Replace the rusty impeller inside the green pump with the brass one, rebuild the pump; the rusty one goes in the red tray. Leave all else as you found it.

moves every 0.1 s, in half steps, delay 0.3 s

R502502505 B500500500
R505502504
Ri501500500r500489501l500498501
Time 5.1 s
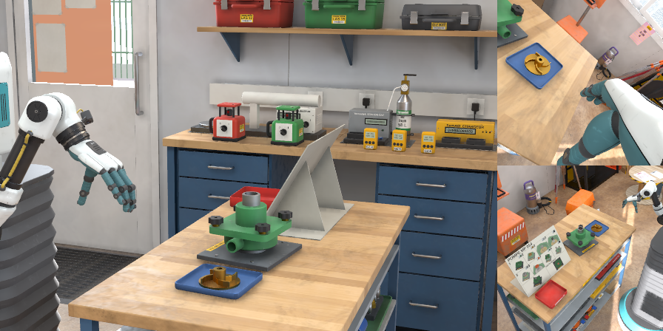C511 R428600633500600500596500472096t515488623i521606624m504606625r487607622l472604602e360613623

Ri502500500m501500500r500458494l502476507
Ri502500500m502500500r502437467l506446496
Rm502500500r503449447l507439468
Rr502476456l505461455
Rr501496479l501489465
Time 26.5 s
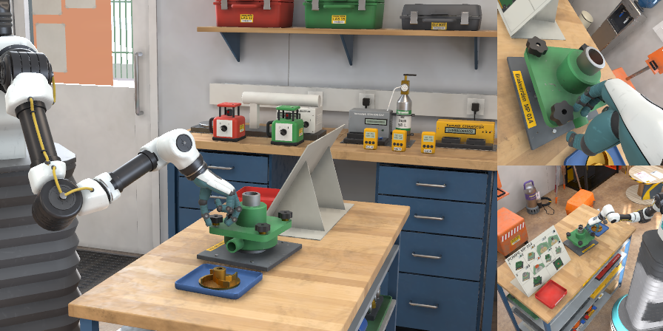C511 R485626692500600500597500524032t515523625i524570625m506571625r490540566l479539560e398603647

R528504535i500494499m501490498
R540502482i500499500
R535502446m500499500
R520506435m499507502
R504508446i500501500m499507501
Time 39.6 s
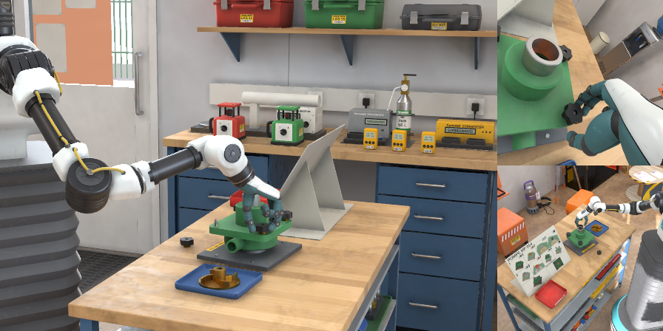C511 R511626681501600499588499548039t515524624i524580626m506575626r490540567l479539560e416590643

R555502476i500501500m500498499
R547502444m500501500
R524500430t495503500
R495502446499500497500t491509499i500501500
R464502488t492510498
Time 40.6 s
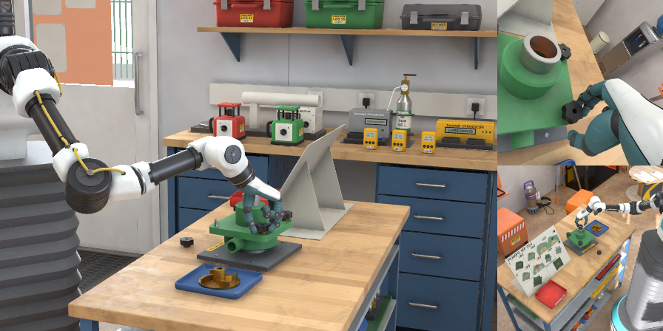C511 R511626681501600500588499548036t514525624i524580626m506574626r490540567l479539560e416590643

R555502474m500498500
R547502444i500502500m500501500
R524500430
R495502446t488510499
R464502488t492510499
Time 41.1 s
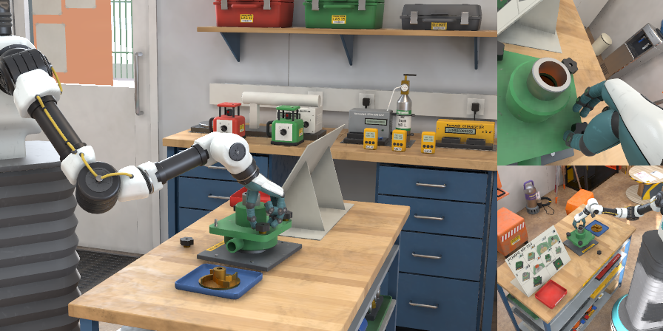C511 R515626687500600501587500549035t525519625i524569625m506568625r490540567l479539560e420595655

R447500537t498502500
R453498571t501500500
R473500580i500489499
R502502562t501499500i499490499m501492498
R536502519i500498500m500493498
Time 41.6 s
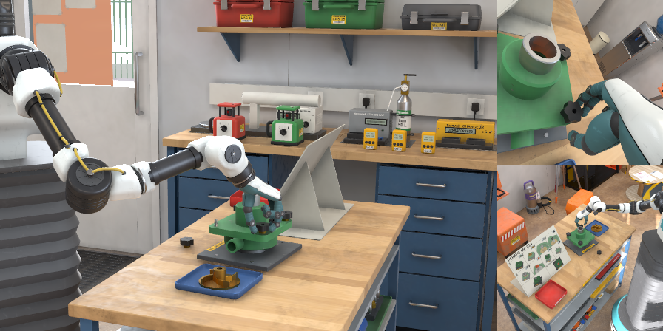C511 R511626681501600500588499548036t513525624i524580626m506573626r490540567l479539560e416590643

R555504474i500501500m500498500
R548502445
R524500430m500501501
R496502444t487509499m500501500
R464504488t491510499
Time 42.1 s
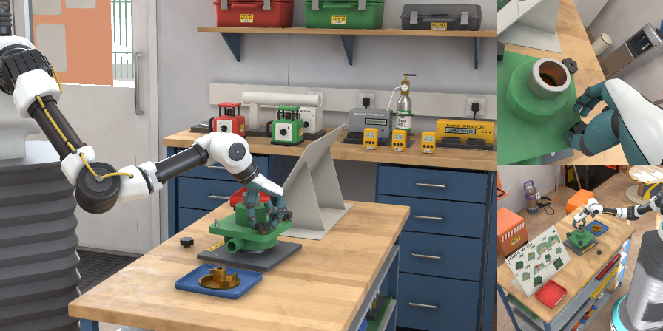C511 R515626687500600501587500549035t525519625i524569625m506569625r490540567l479539560e420595654

R448500535t498503500
R453498571t501500500
R473500580i501489499
R504502563i500489499m501492499
R535502520i500498499m500493498
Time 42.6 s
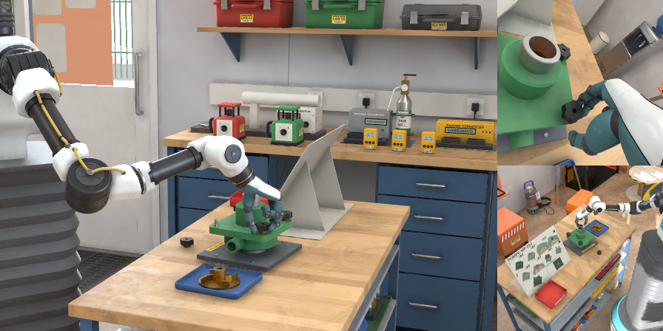C511 R511626680501600500588499548036t513525624i523580626m506573626r490540567l479539560e416590643

R555502474i500501500m500498499
R547502444
R524502430m500501501
R495502446
R464502488t490510499
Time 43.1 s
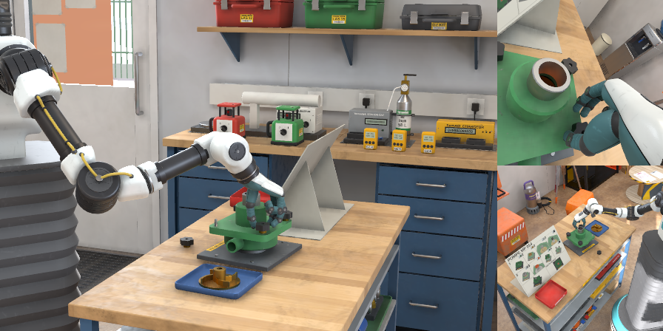C511 R515626687500600501587500549035t525519625i524569625m506569625r490540567l479539560e420595654

R448500535t498503500
R453498571t500501500
R474500578t502499500i501489499
R504502563i500489499m501492498
R535502520i500498500m501493498
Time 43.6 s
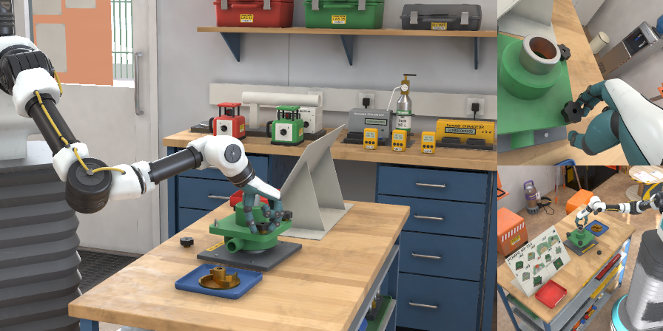C511 R511626681501600500588499548036t513525624i524580626m506573626r490540567l479539560e416590643

R555504474m500498499
R547504444i500502500m500501500
R524502430m500501500
R496502444t488508500
R465502486t490510499
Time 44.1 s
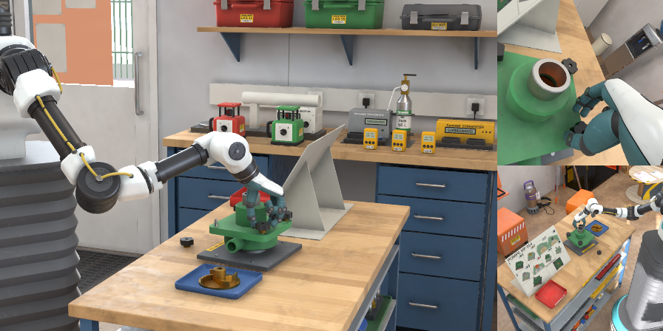C511 R515626687500600501587500549034t525519625i524569625m506569625r490540567l479539560e420595654

R448500535t497503499
R453498571t499500500
R472500581t502499500i500489499
R503502565i499489499m501492499
R535502520t501499500i500498500m500493499
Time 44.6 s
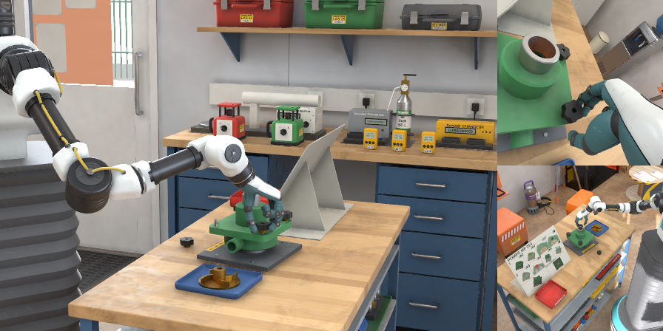C511 R511626680501600500588499548036t513525624i524580626m506573626r490540567l479539560e416590642

R555504474m500498500
R547504444i500502500m500501500
R524500430t495502500m500501500
R494502443t487508500
R464502488t490511499
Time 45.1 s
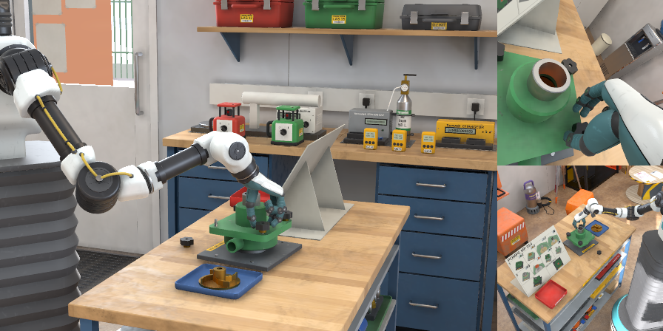C511 R515626687500600501587500549035t525519625i524569625m506569625r490540567l479539560e420595654

R448500535t498503499
R453498571
R473500580t502498500i501489499
R503502565i500489498
R535502520i500497499m500493498
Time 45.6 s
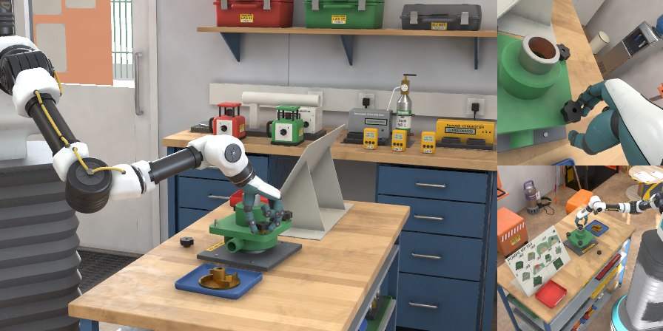C511 R511625680501600500588499548036t513525624i523580626m506573626r490540567l479539560e416590642

R555504474i500501500m500498500
R546504446m500500501
R519502439m500501501
R502502450t491509499
R499502478t492510498
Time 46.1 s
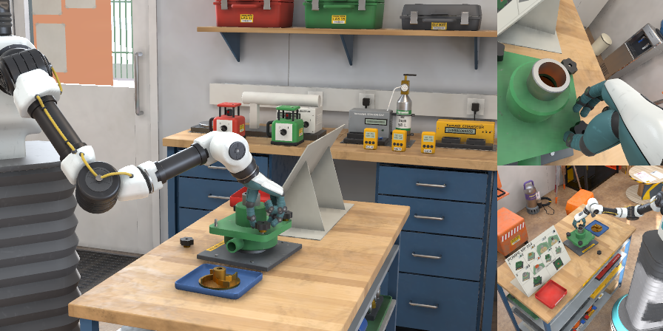C511 R515625687500600501587500549035t524519625i524569625m506569625r490540567l479539560e420595654

Rt498503499
Rt499500500
hold
hold
hold
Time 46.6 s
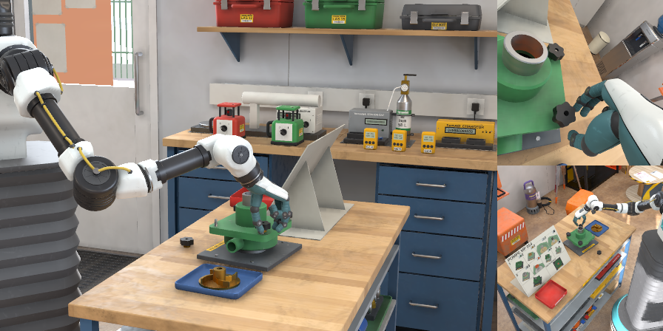C511 R516626678500600500587500549029t514525624i524570625m506570626r490540567l479539560e420590646

R478502507
R457502519
R452500547
R465502571i500491499
R491506569i499488499m501494498
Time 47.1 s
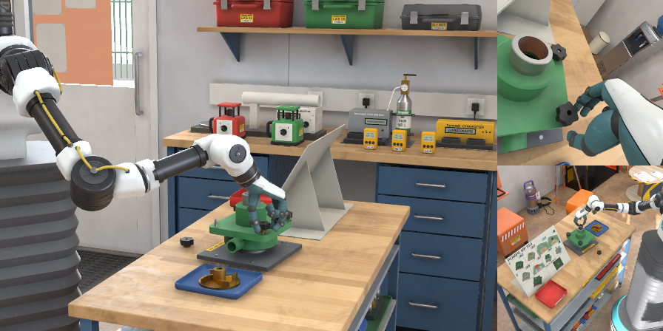C511 R514625678501600500587499549033t515524624i524574626m506570626r490540567l479539560e419590645

R524504542i500496499m500490497
R550502496i500499500m500497499
R555502457i500501500
R535500436m500501501
R509500436t491507499i500501500
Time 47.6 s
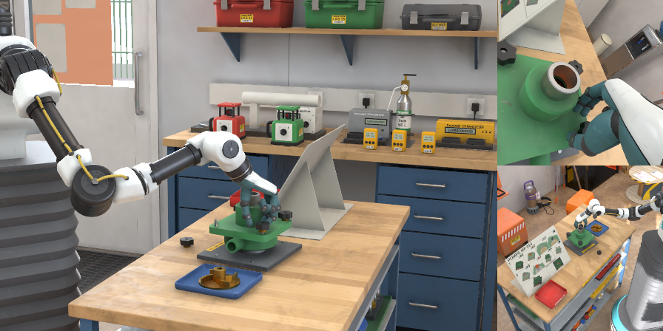C511 R512625690500600500587500549030t515524624i524568625m506569625r490540567l479539560e417596653

R476502471t494512499
R451500513t499504500
R448498554t500501500
R461502571t501499500
R494506542i499488499
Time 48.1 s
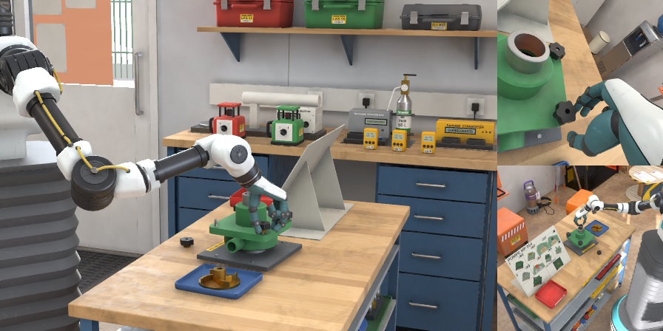C511 R514625678500600500587500549031t514524624i524571625m506570626r490540567l479539560e419590645

R526504498i500496500m500490498
R532502481i500499500m500494498
Ri500501500m500494498
hold
Rt499500500m500498499
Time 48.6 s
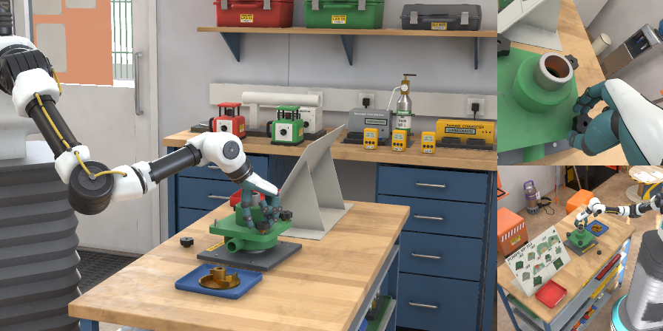C511 R512625685501600500587499549031t515524624i524568625m507572626r490540567l479539560e417594648

Rt501518496i499491498m499492497r500500498l500500499
Rt503535487i498482495m499484494r500500497l500500497
Rt505546478i497477492m499478490
R503500503500498500500t504541481i498481493m499479491r500500497l501500497
R503500503500484500500t503538484i498482494r500500497
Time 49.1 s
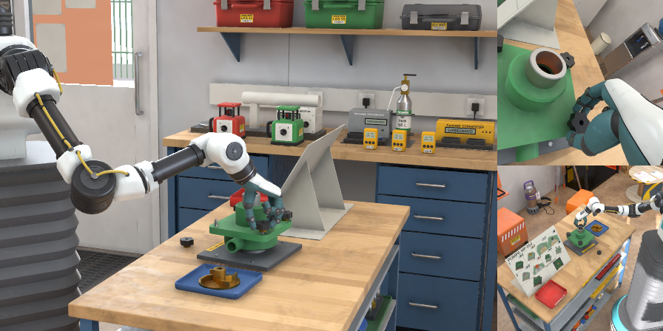C511 R513625684500600500587500549028t516525624i523567625m506569625r490540566l479539559e418593648

R503498503500470500500t503535485i498483494m499480492r500500497l501501498
R505496504500462500500t501530489i497486496m500484495r500500497l500500498
R505496504500460500500t500523492i498491497m500488496r500500497l500500498
R502494505500458500500t499517495i498494498m500491497l500500498
R502492505501462498500t499512497i499496499m500493498r500501497l500501498
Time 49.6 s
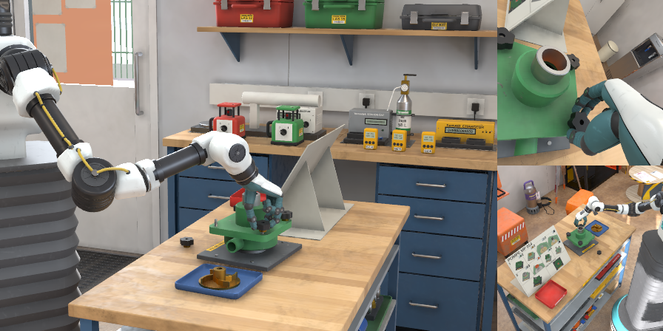C511 R512625684500600500580500560025t517526624i524565625m506569625r490540561l479540555e419591647

R504492506501476498500t498509498i499497499m500495498
Rt499512497i499496499m500493498l500501499
R502498505500496500500t499519495i499493498m500491497r499501499l500501499
Rt500524493i499491498m499488496
Rt501527491i499490497m499487495r499502499
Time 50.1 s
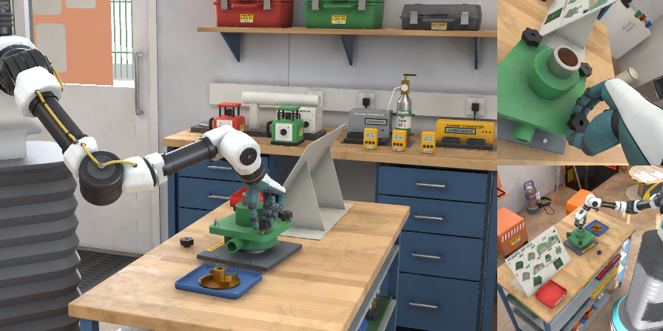C511 R513624684500600500560500580028t516524624i524566625m506569625r491541557l479540552e423587647

hold
R502488505t500525492
R502474505t500523493i498492498m500488496
R509470499498506499500
R520480490500514500500t501521494m500489496
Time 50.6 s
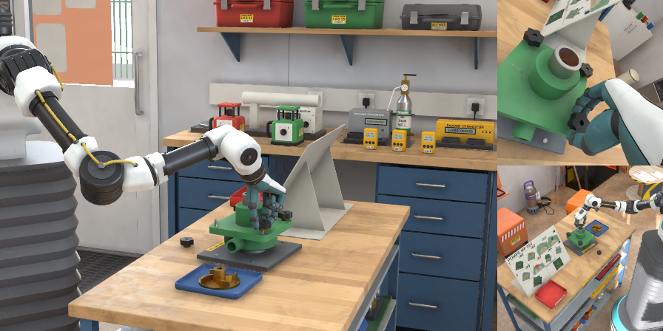C511 R513624684500600500559500580026t516525624i524565625m506569625r490542556l478541551e423587647

R530506481500524500500t500514497i499496499m500492497r500501499
R539534471500532500500t500513497
R542556470499534502500
R544564469500536500500
R544568469498536499500t501516496i499495499m500491497
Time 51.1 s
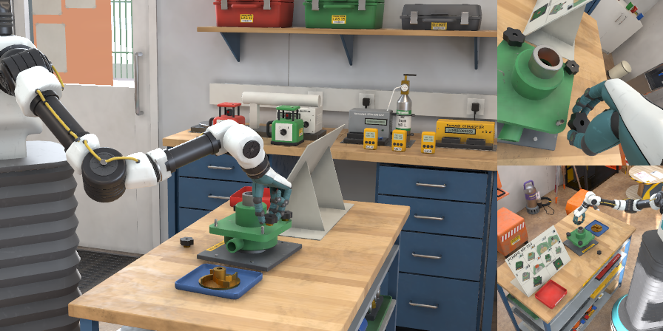C511 R517621680501600500569500573027t515525624i523566625m506569625r490543556l478541551e425586647

R545572467498536499500t501519494i499493498m500490496
R537570472498530499500t501521494i499492498m500489496
R525564481498522499500
R513552492498512499500t501521494m500488496
R504538501
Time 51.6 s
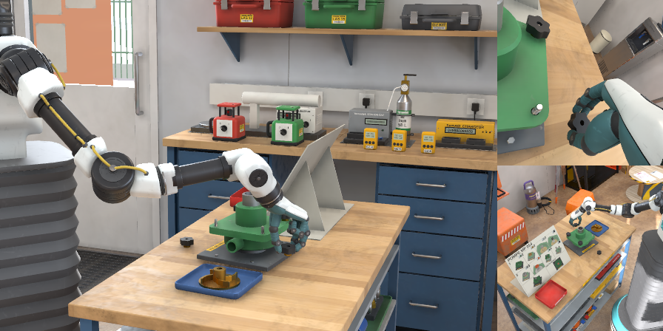C511 R529638671500600501588500548027t515526624i523566625m506569625r490543556l478541551e428589656

R497522503t501511498i499496499m500494498
R497508503t500499500i499500500m499500500
R497504503t500498500i500502500m500502500
Rt500496500i500504500m500504500
Rt500494500i500509500m500507500r500499502l500499502
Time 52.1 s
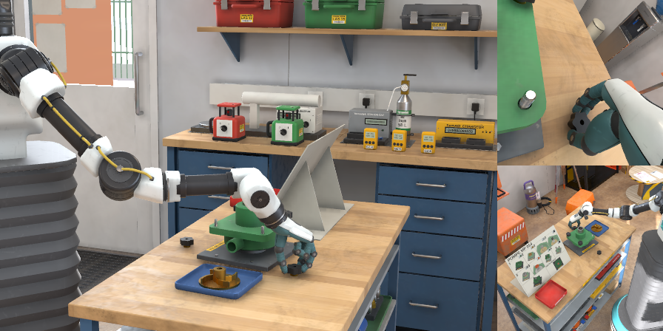C511 R531648669500600500591500541028t515525624i523566625m506570625r490543556l478541551e430590663

Rt500494500i500508500m500506500r500496503l501497503
Rt500496500m500502500r500499505l500498505
Rt500499500r500499503
Rr500501505l500500502
Rl501500502
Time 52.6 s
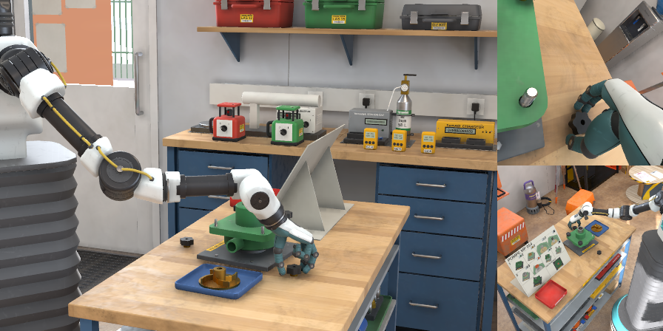C511 R531649669500600500591500541043t515518624i523575625m506577625r490541558l479539553e430590663

Rr500501503
Rr500500502l501500502
Rl500500502
hold
Rr500499501
R497498503
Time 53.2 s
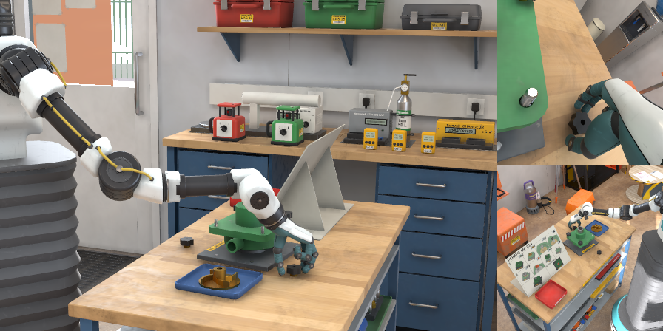C511 R531649669500600500591500541043t515518624i523576625m506576625r490541565l479539558e430590663

R497496503r500499501
hold
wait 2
R498478506
R497452508t500505500i500495500m500495500
R500430525500494500500
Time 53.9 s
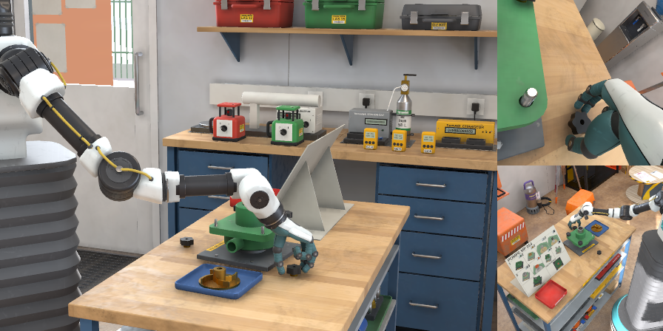C511 R531648669500600500591500541043t515518624i523576625m506576625r490540566l478539559e430590663

R500422551500486500500m500495500
R503428579500476500500t501504500
R503440596500470500500t501516497i500493499m500492498r500500498l501501499
R506448606500468500500t500504499i500498500m500497499r500500499l501500500
R506450608499468502500t500497500m500501500r500500501
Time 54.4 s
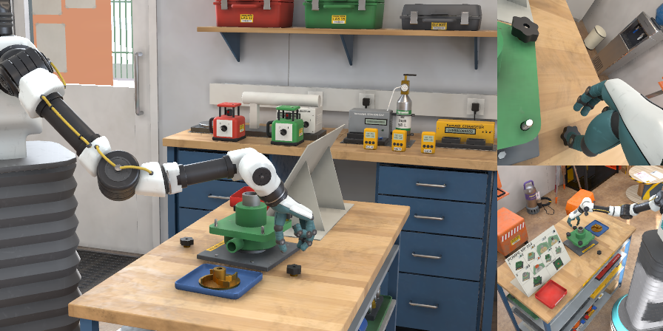C511 R531634675501600500588499547033t515522624i523571625m506571625r490540566l478539559e430589661

R503454602499470502500i500503501r500500501
R504456594500472500500t500495501l500500501
R502466575500478500500
R502476551500484500500
R501490528
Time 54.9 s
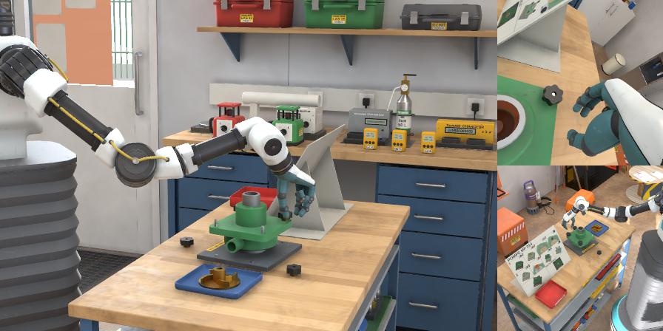C511 R532621700500600500573500569030t515525624i523569625m506569625r490540566l479539559e437586676

hold
hold
hold
hold
hold
R501502504
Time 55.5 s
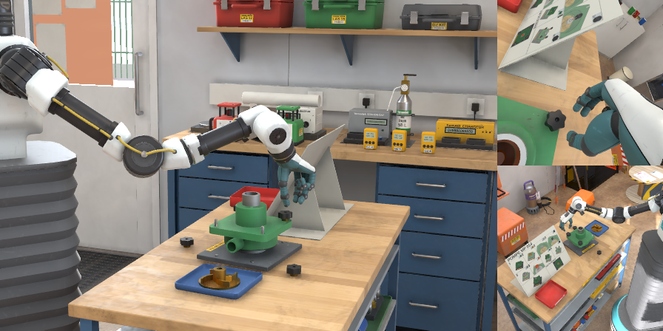C511 R533617709500600500566500575031t515524624i523570626m506570625r490540566l479539560e441583684

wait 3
R501520503
R502540501
R500550500499498502500
R496542501
R477524499500500500500
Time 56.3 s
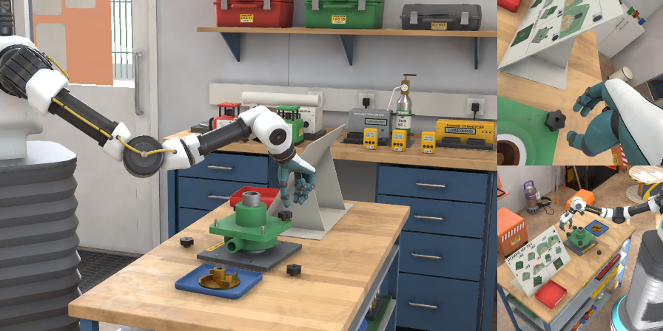C511 R533618709501600500566500575031t515524624i523570626m506570625r490540566l479539560e440583684

R457510502
R451500526
R453504552i501492498
R471504560i501487498
R498504550m501492499
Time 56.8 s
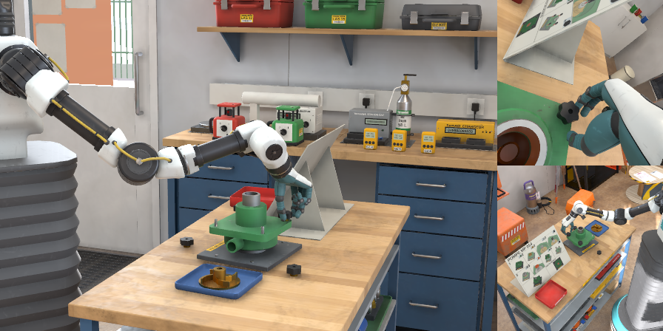C511 R530626708501600500566499575035t515524624i523577627m506570625r490540566l479539560e436588681

R539500515i500499500
R564502480i500501501m500499500
R555500449i500502501m500501500
R532500437t491505500
R493502458t490512499
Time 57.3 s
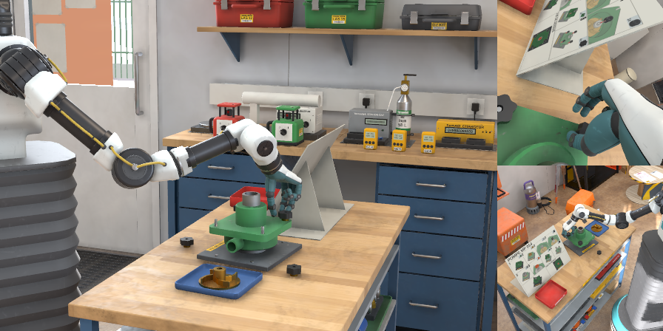C511 R526626718500600500566500575030t515524624i524568625m506569625r490540566l479539560e435590688

R456500493t496505500
R441498531t498501500
R446500558t499499500i500494499
R468502563i500488498
R498502550m501493499
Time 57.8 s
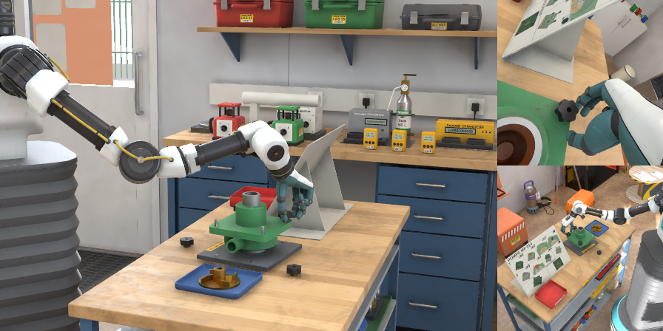C511 R530626707501600500566500575033t516525624i523575626m506570625r490540566l479539560e437588681

R540500514i500499500
R565502478i500501501m500499500
R555502449
R532502437t491505500i500501500
R493504458t490512499
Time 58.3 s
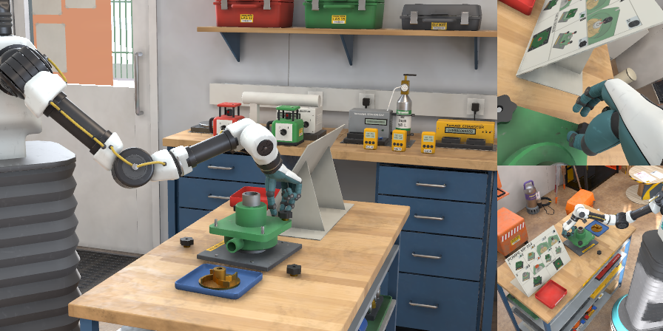C511 R526626718500600500566500575030t515524624i524568625m506569625r490540566l479539560e435590688

R454502493t497505499
R440498533t499501500
R446498558
R470500564i500488498
R498502550i500494499m501493498
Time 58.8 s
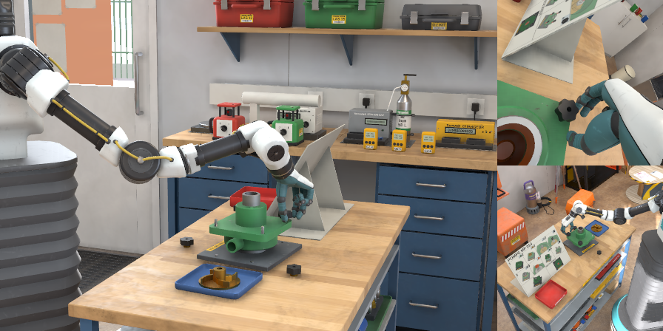C511 R530626707501600500566500575033t515524624i523575626m506569625r490540566l479539560e437588681

R539502515i500499500
R565504478
R555502449m500501500
R532502437t491505499i500501500
R493502458t490512498
